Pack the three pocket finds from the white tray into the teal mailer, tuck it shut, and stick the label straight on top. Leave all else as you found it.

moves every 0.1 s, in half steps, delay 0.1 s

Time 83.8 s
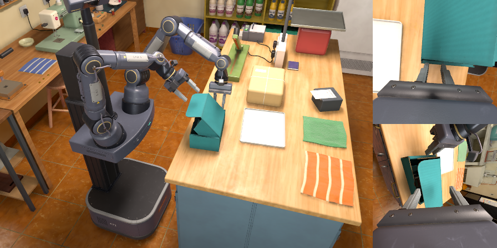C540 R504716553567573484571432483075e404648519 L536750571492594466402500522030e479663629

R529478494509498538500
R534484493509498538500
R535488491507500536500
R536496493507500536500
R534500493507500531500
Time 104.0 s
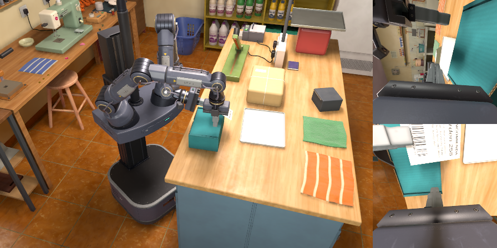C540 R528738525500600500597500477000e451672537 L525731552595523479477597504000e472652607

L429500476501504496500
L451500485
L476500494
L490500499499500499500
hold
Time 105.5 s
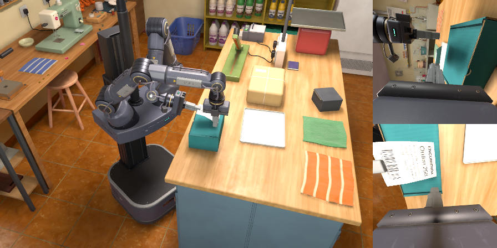C540 R528738525500600500597500476000e451672537 L512732548595520477480598505000e463654603

R501502511 L499510501
R502504521 L497524503
R503510535 L493538502
R505512545 L490546502
R505514554 L489546503
R504516552 L490540505
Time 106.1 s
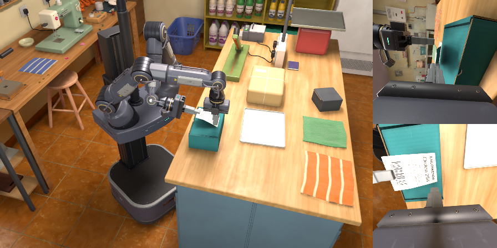C540 R529740531500600500597500476000e452672539 L511739548595520477480598504000e460658597

R504522547 L490534505
R505526539 L492528503
R504528528500498500500 L496514502
R502528521 L499504501
R501522511
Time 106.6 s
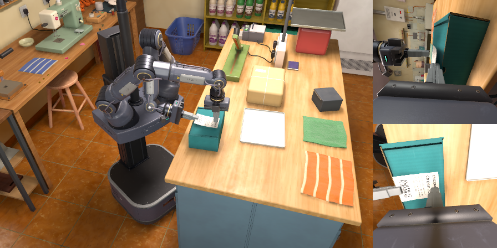C540 R530746542500600500597500477000e454672543 L509747548595520477480598504000e456662591

R500518506
R499510501
hold
hold
L499494501500500500513
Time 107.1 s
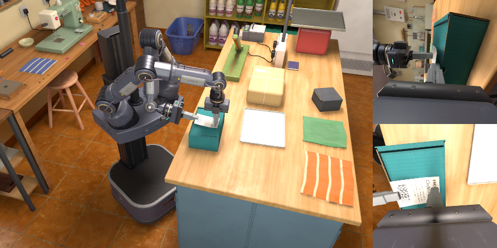C540 R531749543500600500597500477000e454672543 L509747548595520477480598505000e456662591

L499490501
hold
L496494502
L492496503
L485494505
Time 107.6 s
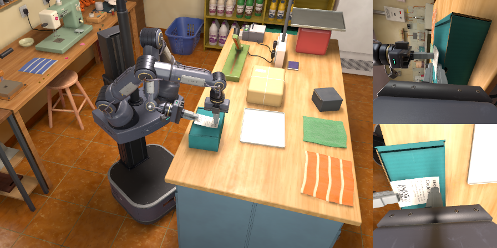C540 R531749543500600500597500477000e454672543 L510746548595520477480598505013e457662592

R496498502 L468494509
R489490503 L457490518
R469490507 L451478539
R458494511 L455466564500500500540
R465508509 L464458581500500500540
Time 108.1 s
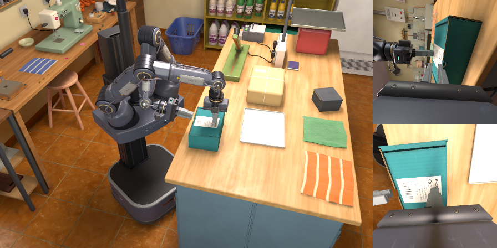C540 R528748543500600500597500477000e452670543 L502743552595520477480598505013e453660596

R485514505 L474458582500500500540
R496512502 L483466566500498500540
L489480542500498500540
R494496503 L495490520
R487488505
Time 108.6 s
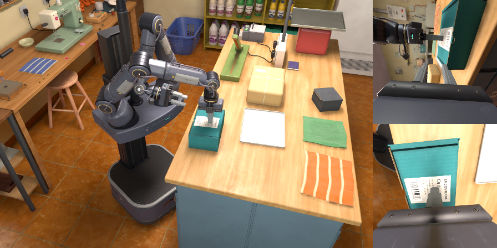C540 R524749544500600500597500477000e449668542 L495735569595521477480598505051e456652613

R471488508
R457496512
R465508509
R483516504
R496514502
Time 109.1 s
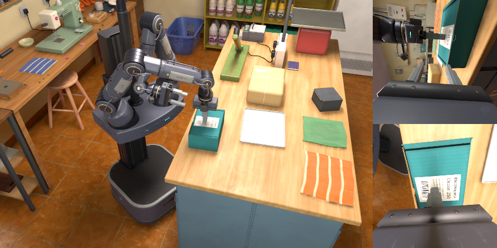C540 R517748546500600500597500477000e443664542 L495734570595521477480598505055e456652613

R499506501
R499500501
R496492502
R480488507
R467488510
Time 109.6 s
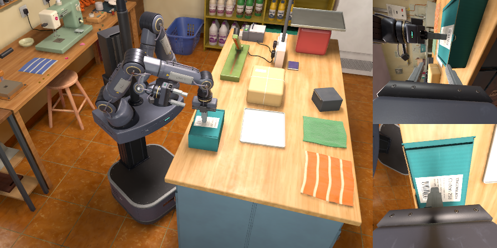C540 R517749546500600500597500477000e443664542 L495734569595521477480598505055e456652613

R464496510
R471506508
R485514505
R494514503
R499510501
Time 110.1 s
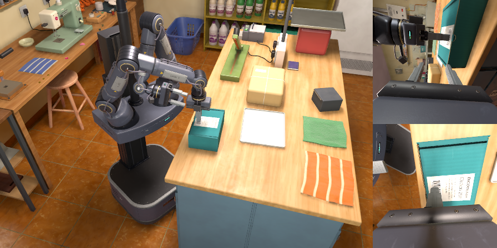C540 R510749548500600500597500477000e438661542 L495734569595521477480598505055e456652613

R499504501
R499496501
R499484501
R497460500
R497438497500500500540
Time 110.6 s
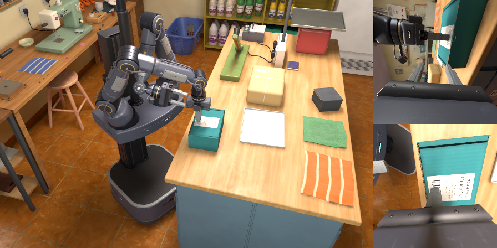C540 R510748548500600500597500477000e438660542 L495734569595521477480598505055e456652613

R493420480499500499540
R490414464500500500540
R487420455500500500540
R487432461500500500540
R490452472500500500527
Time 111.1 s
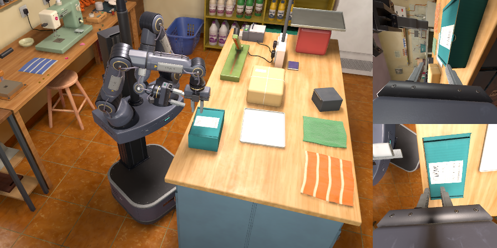C540 R507727539500600500597500477042e430657541 L495734569595521477480598505055e456652613

R494470483
R497486494
R499494499
R499498501
hold
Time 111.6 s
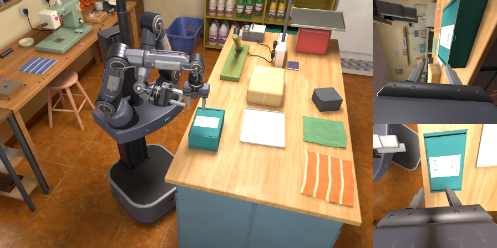C540 R507723537500600500597500477055e429657541 L495734569595521477480598505055e456652613

hold
hold
hold
hold
hold
